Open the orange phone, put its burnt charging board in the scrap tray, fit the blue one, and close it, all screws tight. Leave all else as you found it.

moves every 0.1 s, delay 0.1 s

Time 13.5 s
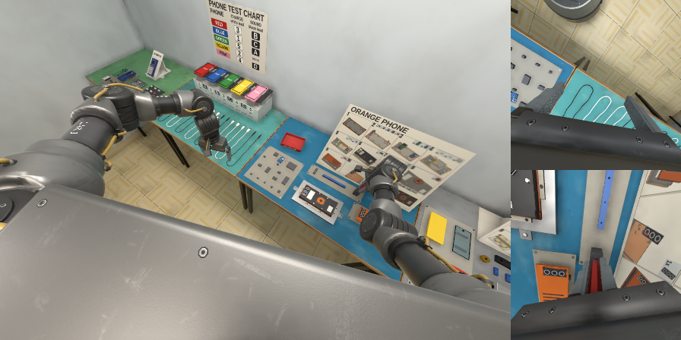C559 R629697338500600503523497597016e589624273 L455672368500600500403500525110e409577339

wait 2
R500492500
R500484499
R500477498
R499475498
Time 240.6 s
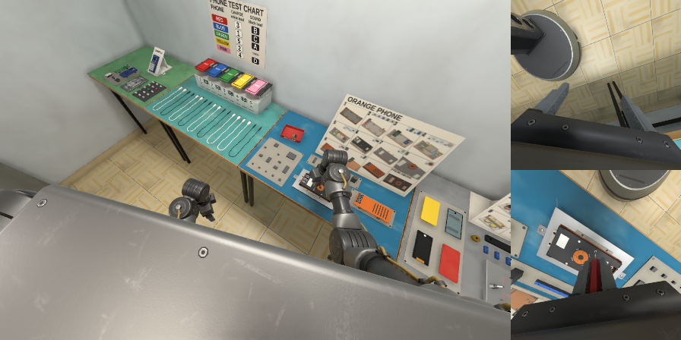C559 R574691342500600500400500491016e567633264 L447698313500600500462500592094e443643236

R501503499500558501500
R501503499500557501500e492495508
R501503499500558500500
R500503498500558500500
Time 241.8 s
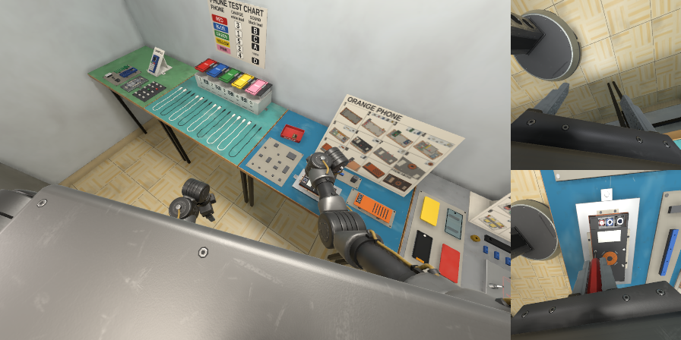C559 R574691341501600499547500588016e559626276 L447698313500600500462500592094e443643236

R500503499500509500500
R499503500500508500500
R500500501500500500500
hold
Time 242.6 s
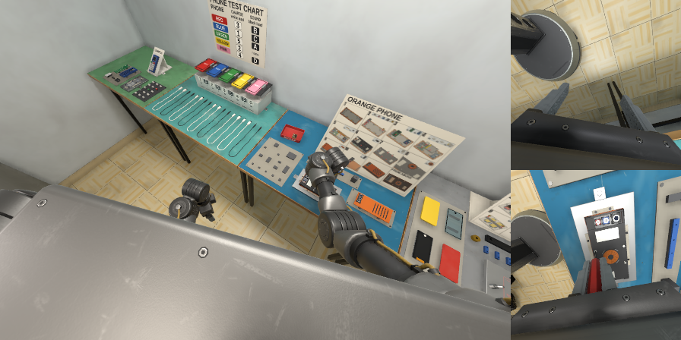C559 R574691340500600500555500583016e559626275 L447698313500600500462500592094e443643236

R500503500501503500500
R500503500501503500500
hold
hold
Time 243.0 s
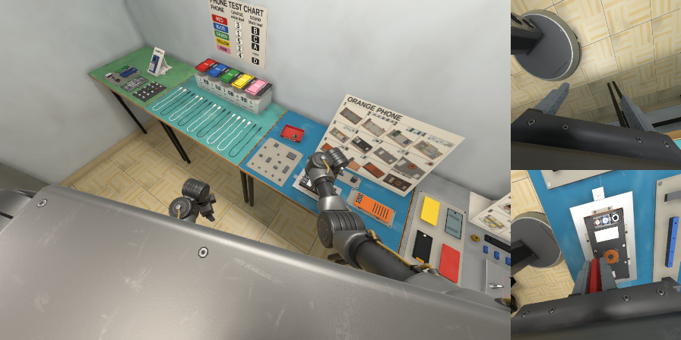C559 R574691341500600500557500582016e559626276 L447698313500600500462500592094e443643236

R501499501500499500500
R501495501501493500500e509505493
R501493501501475500500e514509487
R501493502501457500500e515510486
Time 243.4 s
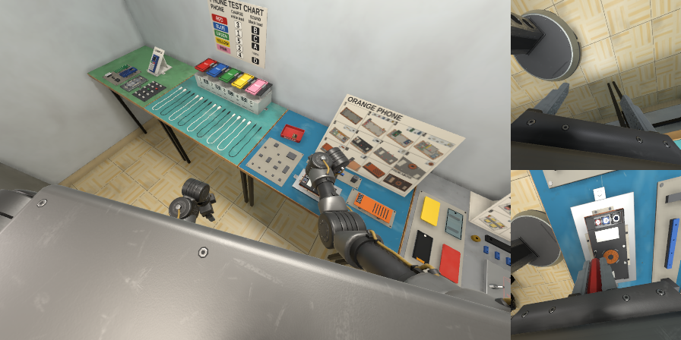C559 R574691340500600500553500585016e560627274 L447698312500600500462500592094e443643236

R501497501500449500500e511508488
R501499503500447500500
R502501505500447500500
R503500506500447500500
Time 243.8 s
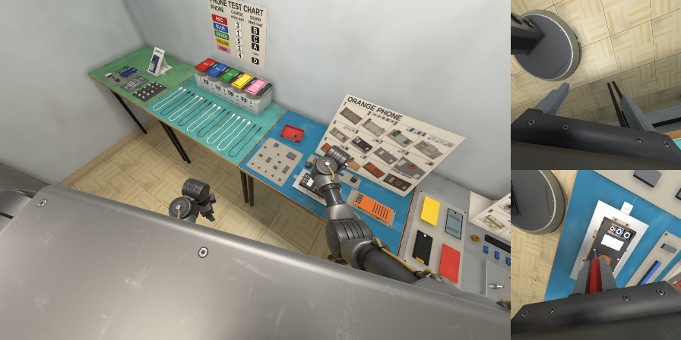C559 R575689342500600500487500599016e565630270 L447698313500600500462500592094e443643236

R504499507501447500500
R504500507501447500500
R504500507500447500500
R504500508500447500500
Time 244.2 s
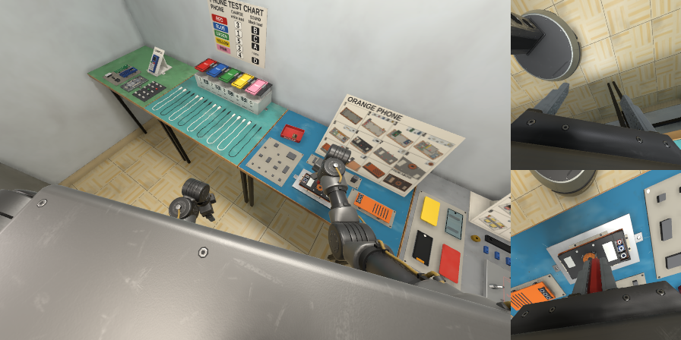C559 R576689344500600501421500561016e567631268 L447698312500600500462500592094e443643236

R505500509500447500500
R505500509500447500500
R505499508500448500500
R505499508500447500500
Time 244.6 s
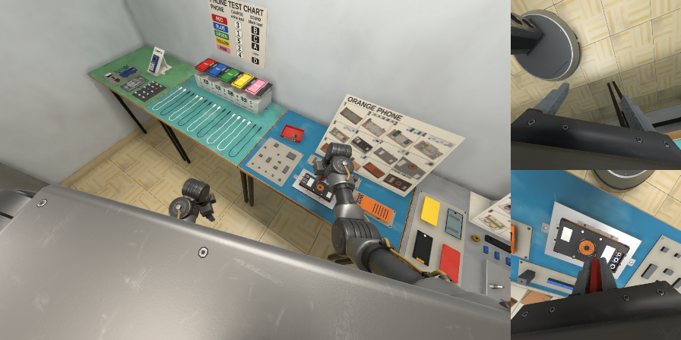C559 R578689348500600500401500488016e569630270 L447698312500600500462500592094e443643236

R504499508501447500500
R504500507500447500500
R505500506500447500500
R505500506500447500500
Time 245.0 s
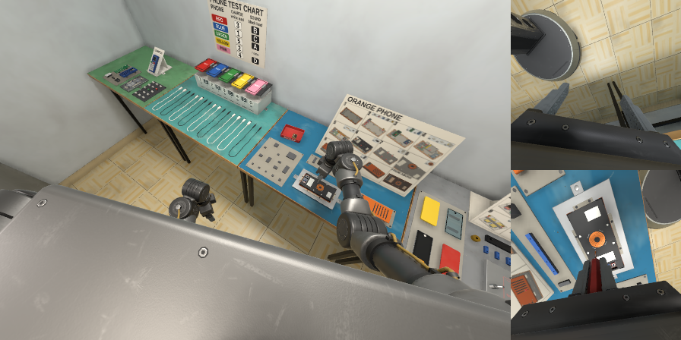C559 R580689351500600500438500422016e573627274 L447698312500600500462500592094e443643236

R504500505500447500500
R503499504500447500500
R503499503500447500500
R502499502500447500500e513488511
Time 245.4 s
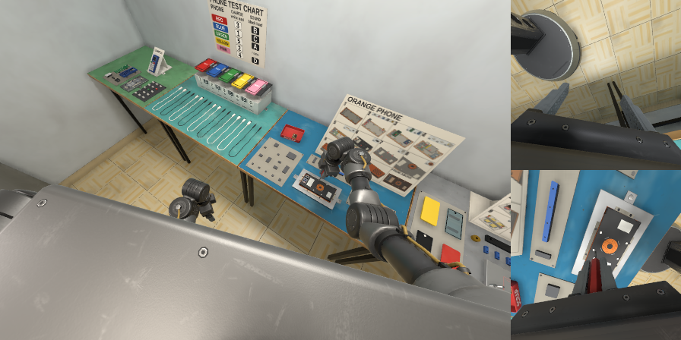C559 R582689353501600500511500401016e579622279 L447698312500600500462500592094e443643236

R502500500500448500500
R502500500500447500500
R502500500500447500500
R501501499499450500500
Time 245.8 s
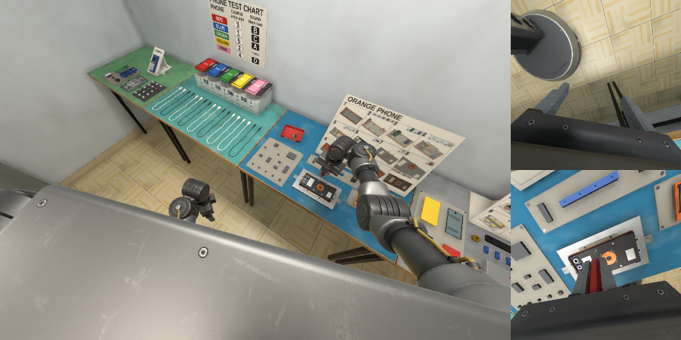C559 R583689354501600501578500438016e585616284 L447698312500600500462500592094e443643236

R501502499500464501500
R501501500500479501500
R500500500500490500500
hold
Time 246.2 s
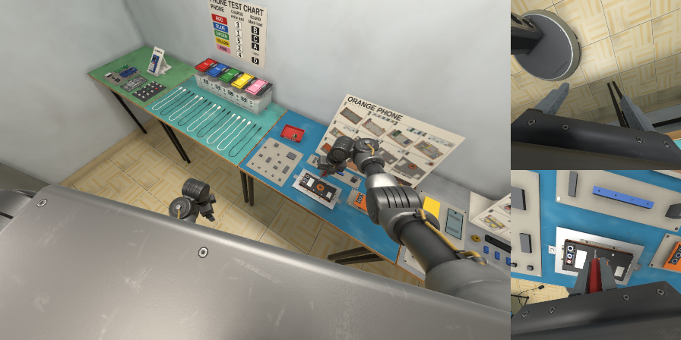C559 R583690353500600501599500487016e589611287 L447698312500600500462500592094e443643236

hold
hold
R499501500
R499503499
R499504499
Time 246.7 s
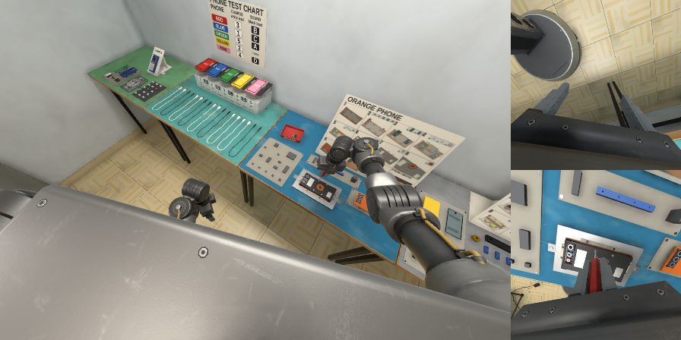C559 R583690353500600501600500490016e589611288 L447698312500600500462500592094e443643236

R500504500
R500504500
hold
hold
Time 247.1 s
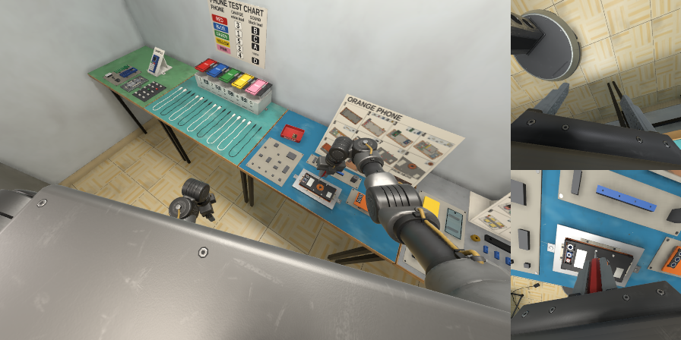C559 R583690354500600501599500490016e589611289 L447698313500600500462500592094e444643237

R501502500
R501500500
hold
hold
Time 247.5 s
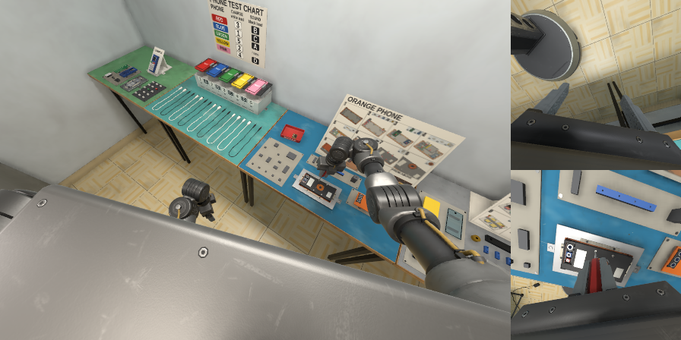C559 R583690353500600500600500490016e589611288 L447698312500600500462500592094e443643236

R500502500500500500500
R500503501
hold
hold
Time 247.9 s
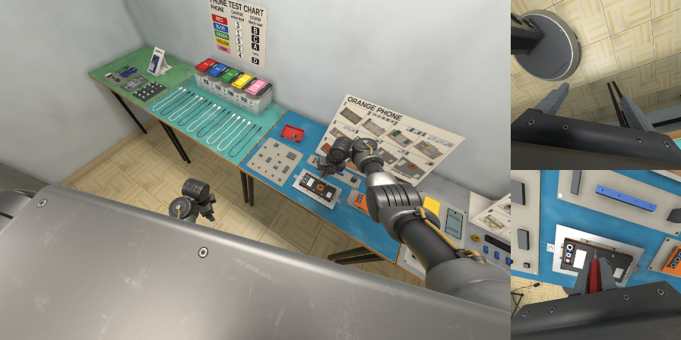C559 R583691354500600500599500490016e589610289 L447698313500600500462500592094e444643236

hold
R499502501500522500500e495510492
R499502501501544500500
R499502501501555500500
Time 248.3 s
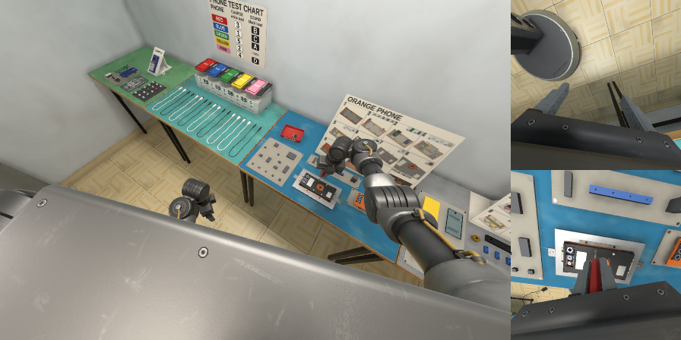C559 R583691354500600499595500470016e588611288 L447698313500600500462500592094e443643236

R499502501501555501500
R499503501500556500500
R499502502500556500500
R500502502500555501500
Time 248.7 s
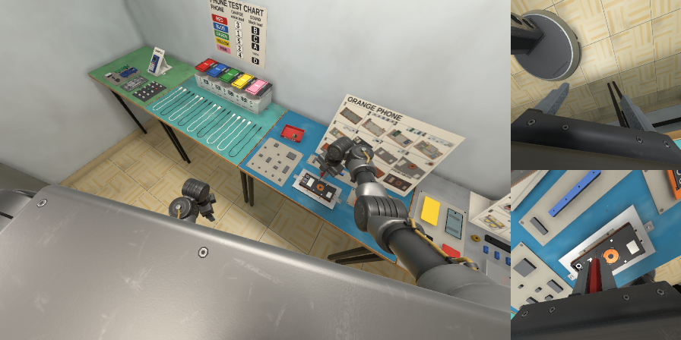C559 R583691354501600500545500411016e583618283 L447698313500600500462500592094e443643236

R500502502501555501500
R501503501501555500500
R501503501500556500500
R501503501500556501500
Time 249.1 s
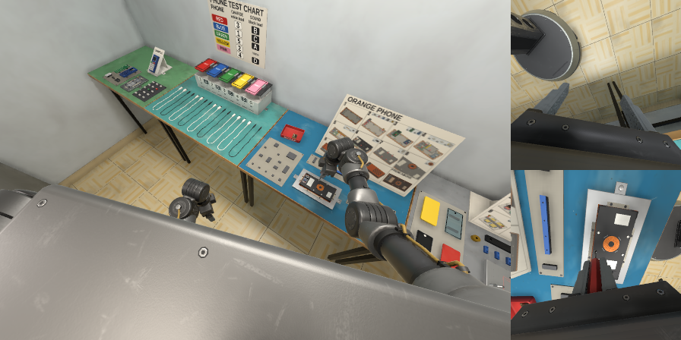C559 R583691355500600500468500405016e578622280 L447698313500600500462500592094e444643236

R501503501500556501500
R501503501500555500500
R501503501500555500500
R502503500500555500500
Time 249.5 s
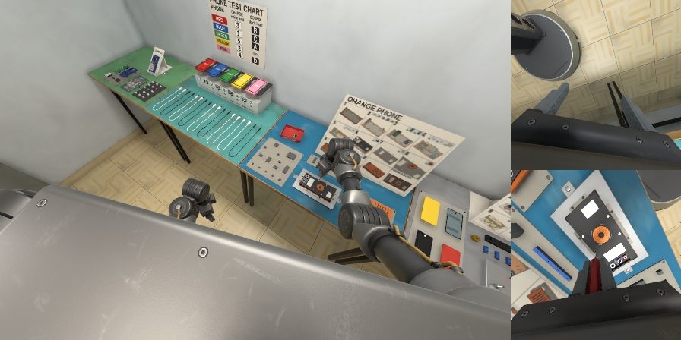C559 R583691355500600500409500458016e573623279 L447698313500600500462500592094e443643236

R502503500501555501500
R502503499500556501500e487496506
R501503499500556500500
R501503499500555500500
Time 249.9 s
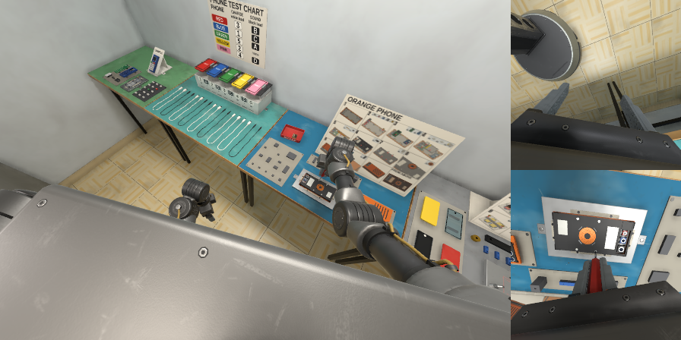C559 R584691355500600500407500536016e569622281 L447698313500600500462500592094e443643236

R501503499500555500500
R501503499500555501500
R501503499500556501500
R500503499500556500500
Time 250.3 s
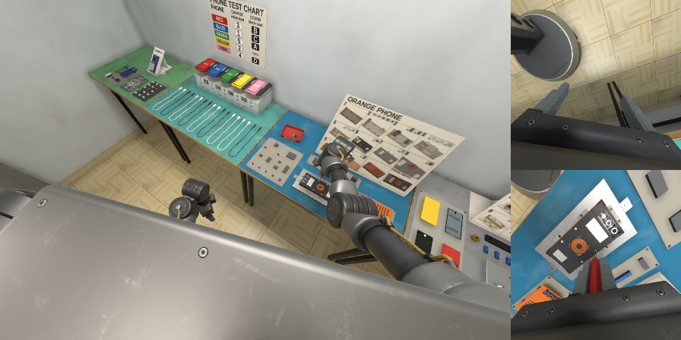C559 R584691355500600500460500592016e565618285 L447698313500600500462500592094e444643236

R500503498500556500500
R500503498500555500500
R500503498500555500500
R499503499500554500500
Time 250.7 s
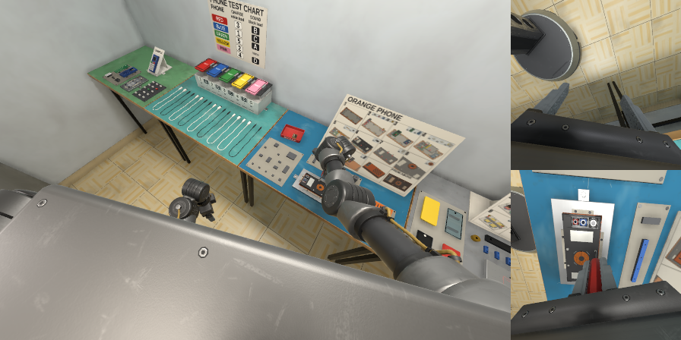C559 R584691354500600500539500592016e561612291 L447698313500600500462500592094e444643236

R499503499500555501500
R499503499500555501500
R499503499500555500500
R499503500500555500500
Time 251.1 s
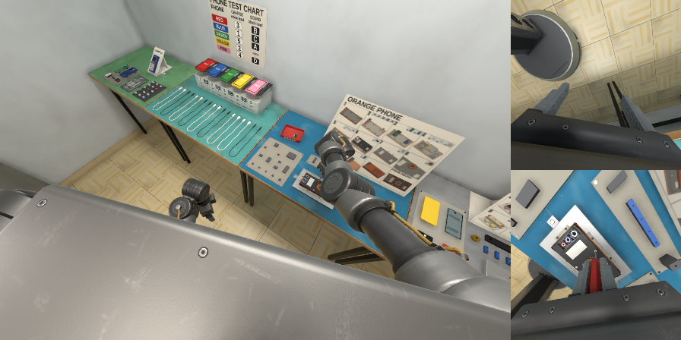C559 R584691354500600500593500536016e560607296 L447698313500600500462500592094e444643236

R499502500500551500500
R500499500
R500496500500501500500
R501495500500473500500
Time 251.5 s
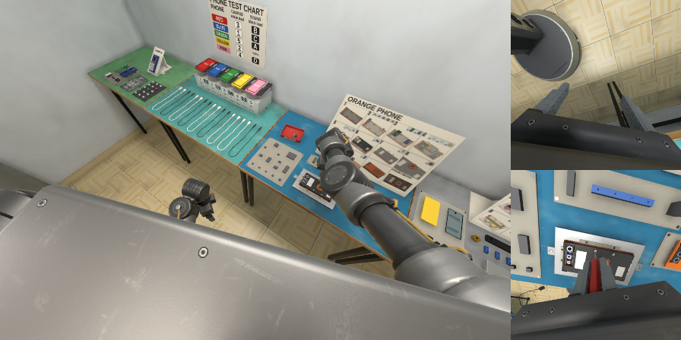C559 R583690353500600500599500484016e559603298 L447698312500600500462500592094e443643236

R501496500500454500500e501509493
R501499500500445500500
R501500500500443500500
R502500501500443500500
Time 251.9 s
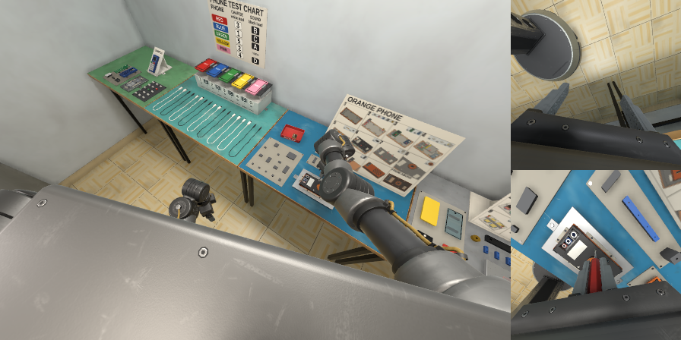C559 R584689354500600500588500548016e559606296 L447698313500600500462500592094e443643236

R501500501500444500500
R501500502500443500500
R501500501500443500500e507516487
R500500501500443500500
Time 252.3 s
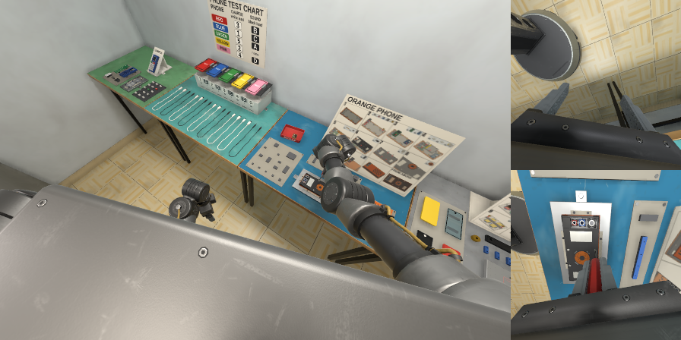C559 R584689354501600500524500597016e560611292 L447698312500600500462500592094e443643236

R500501501500444501500
R499500502500444501500
R500500501500444500500
R499500501501443500500
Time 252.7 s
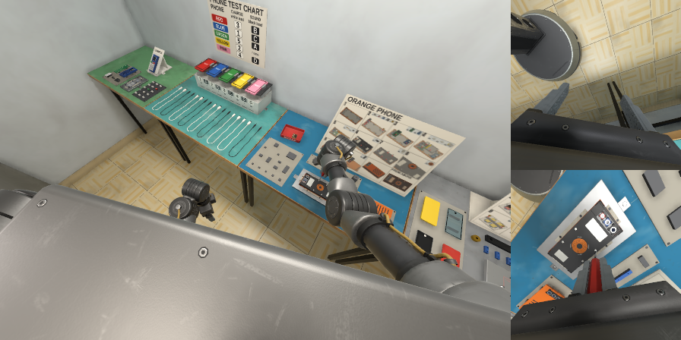C559 R584689355500600500445500583016e564617286 L447698312500600500462500592094e443643236

R499500501500444501500
R499500500500444501500
R499500500500444500500
R498500500501443500500
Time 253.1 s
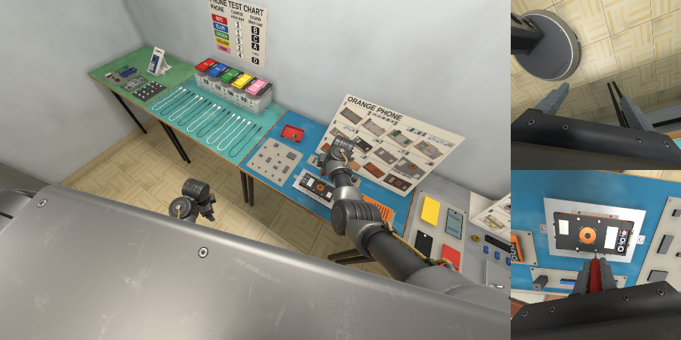C559 R583689355500600500401500516016e568622281 L447698312500600500462500592094e443643236

R499500500500443500500
R499501499500444501500
R499500499500444501500
R499500499500444500500
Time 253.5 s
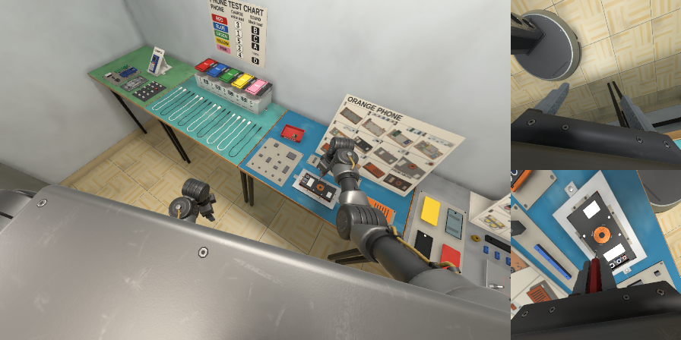C559 R583689355500600500422500438016e572624278 L447698312500600500462500592094e443643236

R499499499500444500500
R500499499500444500500
R500500499500444501500
R499501499500443501500
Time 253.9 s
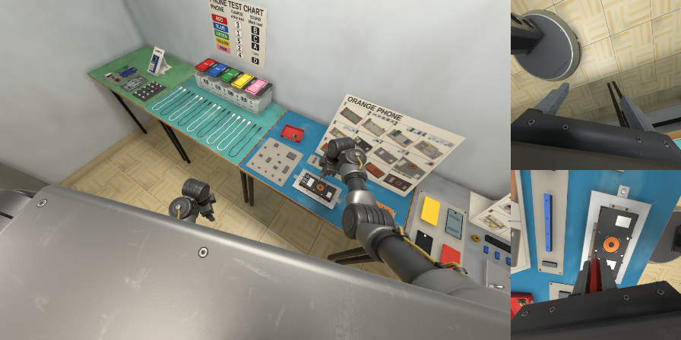C559 R583689354501600500493500400016e576623278 L447698312500600500462500592094e443643236

R500500499500444500500
R501499499500445500500
R501499499500444500500
R501499499500444501500e514486511
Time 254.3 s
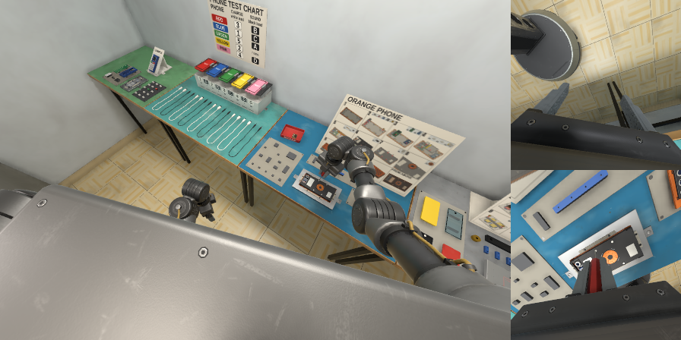C559 R583689354501600501569500427016e582619281 L447698312500600500462500592094e443643236

R501500499499447501500
R501502499499460500500
R501503499500478500500
R500504500500491500500
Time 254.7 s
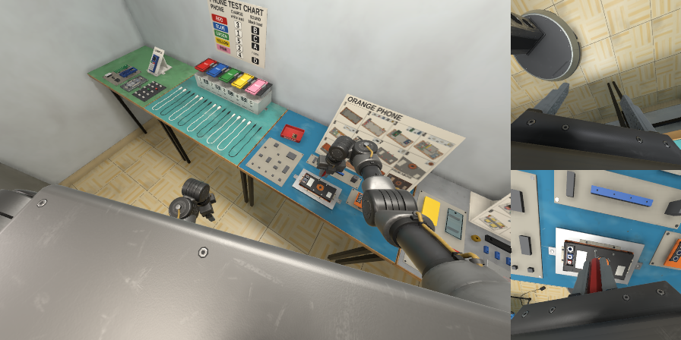C559 R583690353500600500599500485016e587613286 L447698312500600500462500592094e443643236

R500504500500497500500
hold
hold
hold
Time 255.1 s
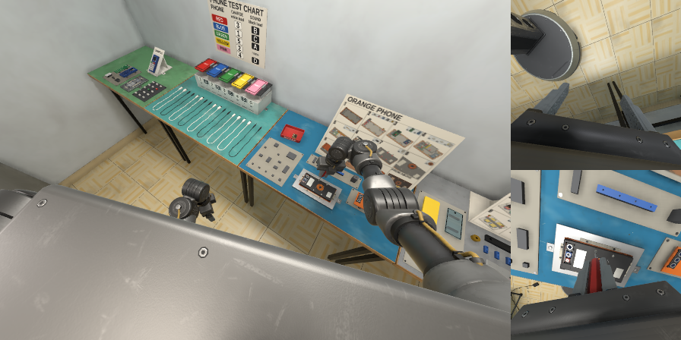C559 R583691354500600500600500491016e588612287 L447698313500600500462500592094e444643236

R499503501500523500500
R499503501501545500500e489516488
R499502501501555500500
R499502501501556501500
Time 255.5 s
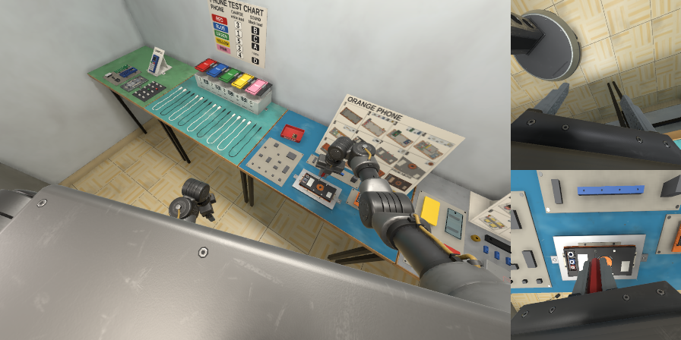C559 R583691354501600500588499453016e586615285 L447698313500600500462500592094e443643236

R499502501500557501500
R499502502500557500500
R500503502500556500500
R500503501501556500500
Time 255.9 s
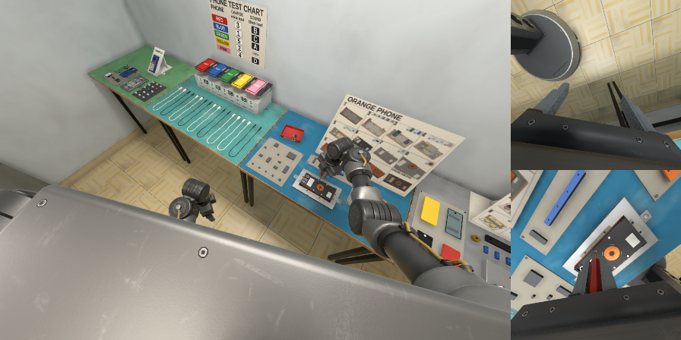C559 R582691354501600500527499404016e580620281 L447698313500600500462500592094e443643236

R501503501501557501500
R501502501500557501500
R501503501500557501500
R501503501500556500500
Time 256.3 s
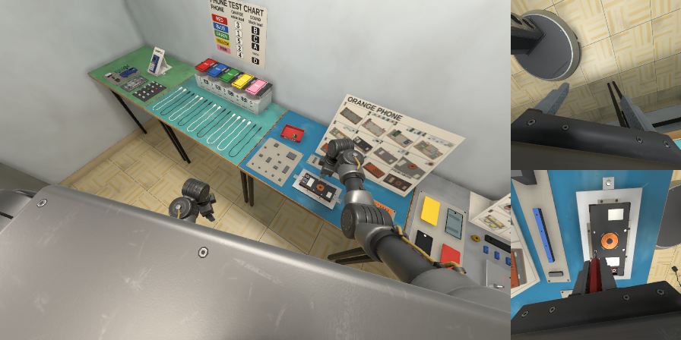C559 R583691355500600500450500414016e575623279 L447698313500600500462500592094e443643236

R501503501500556500500
R501503500500556500500
R502503500500556500500e487497505
R502503500500557501500
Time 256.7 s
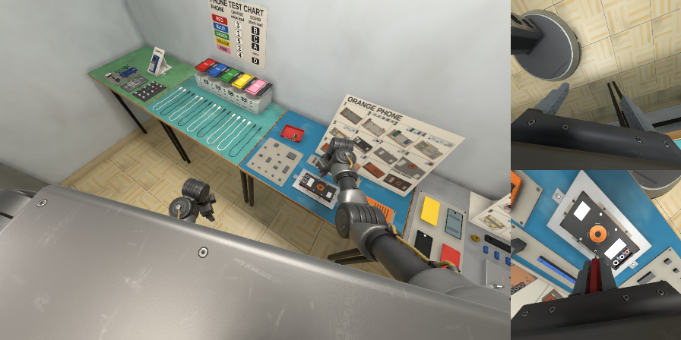C559 R583691355501600500403501476016e571623280 L447698313500600500462500592094e443643236

R502503499501557501500
R501503499500556500500
R501503499500556500500
R501503499500557501500
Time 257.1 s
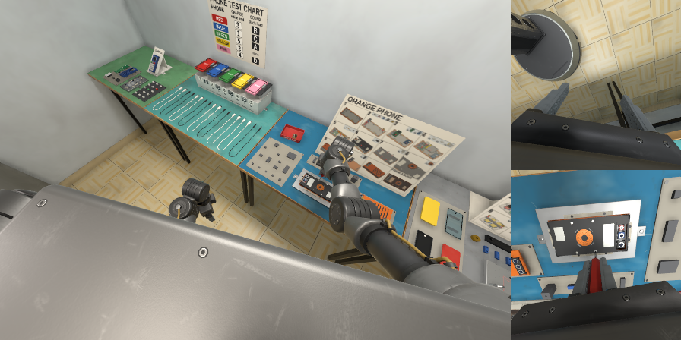C559 R584691355500600500415500553016e567620283 L447698313500600500462500592094e444643236

R501503498501557501500
R501503498500556500500
R500503498500556500500
R500503498500556500500
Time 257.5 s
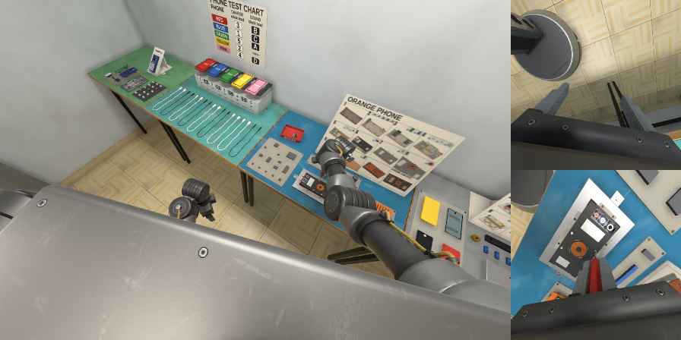C559 R584691355500600500479500598016e563615289 L447698313500600500462500592094e444643236

R500503498500556500500
R500503498500555501500
R499503498501556501500
R499503499500556500500
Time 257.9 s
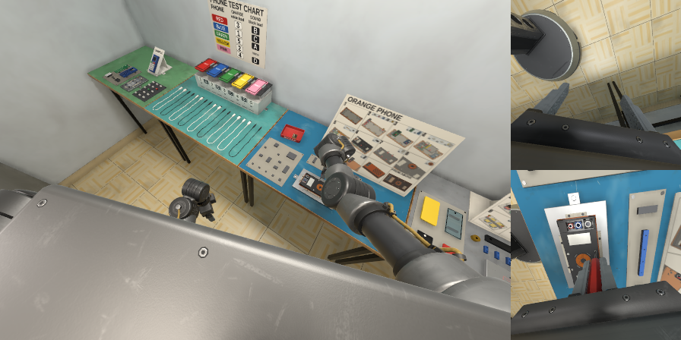C559 R584691354500600500555500583016e561609294 L447698313500600500462500592094e444643236

R499503499500556500500
R499503499500556500500
R499503499500556500500
R499502500500552500500
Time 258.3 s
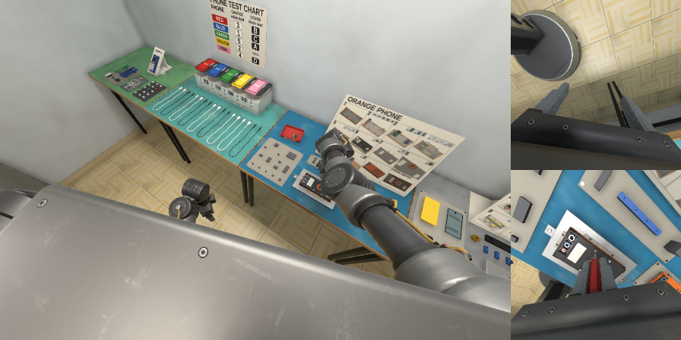C559 R584691354500600500598500518016e560604297 L447698313500600500462500592094e444643236

R499499500
R500496500500501500500
R501495500500473500500
R501497500500453500500
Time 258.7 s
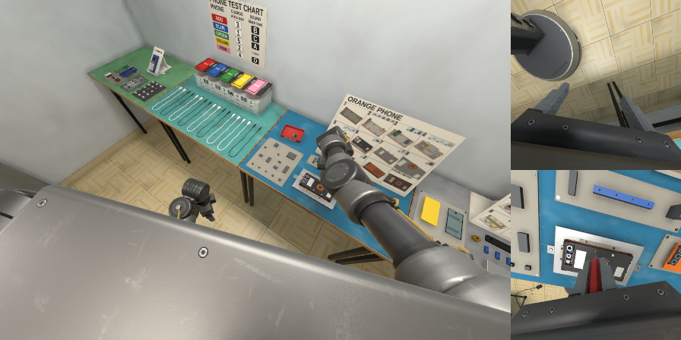C559 R583690353500600500600500491016e559602298 L447698312500600500462500592094e443643236

R501499499500445500500e501512491
R501500500500444501500
R501500501500443501500
R502500502500443500500
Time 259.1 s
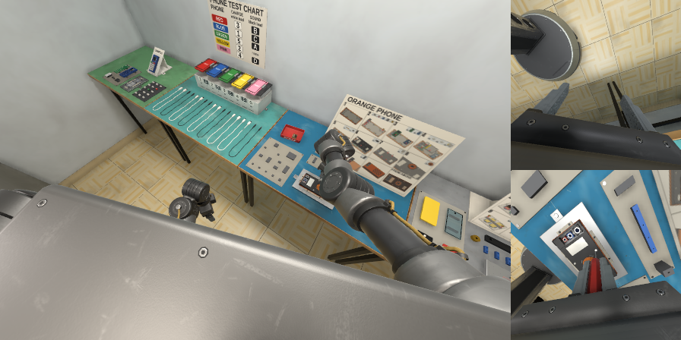C559 R584690354500600500577500564016e559606296 L447698313500600500462500592094e443643236

R501500501500443500500
R500500501500444500500
R500500501500444500500e506517486
R500500502500444500500
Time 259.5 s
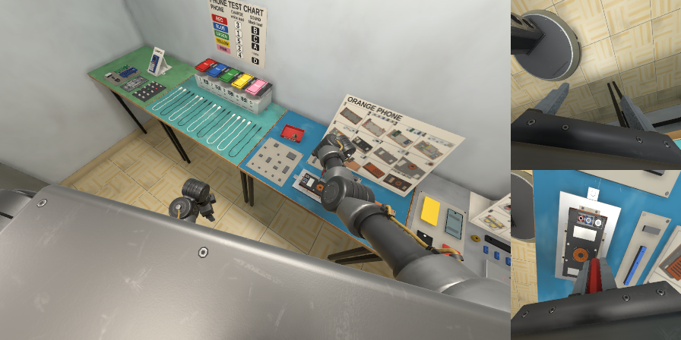C559 R584690354500600500504500600016e560611292 L447698312500600500462500592094e443643236

R500501501500444501500
R499500501500444501500
R499500501501443500500
R499500501501444500500
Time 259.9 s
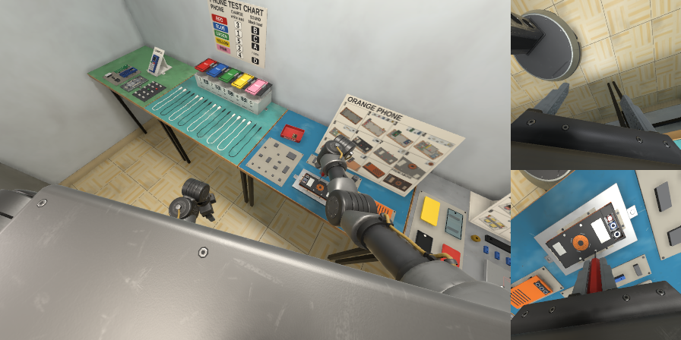C559 R583689355500600500429500570016e564617286 L447698312500600500462500592094e443643236

R499500500500444500500
R499500500500444500500
R499501500500444501500
R499500500500444501500
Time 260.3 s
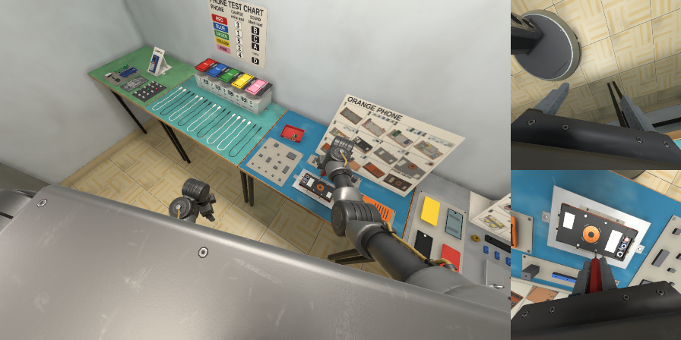C559 R583690355501600500400501495016e568622281 L447698312500600500462500592094e443643236

R499500500500444500500
R498500499500443500500
R499500499500444500500
R499500498500444501500
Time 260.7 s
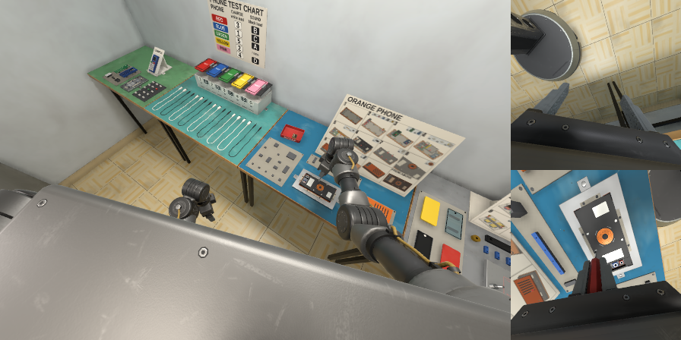C559 R583690355501600500436500423016e572624278 L447698312500600500462500592094e443643236

R499499499500444501500
R500499499500443500500
R500500499500443500500
R500500498500444501500e510495504
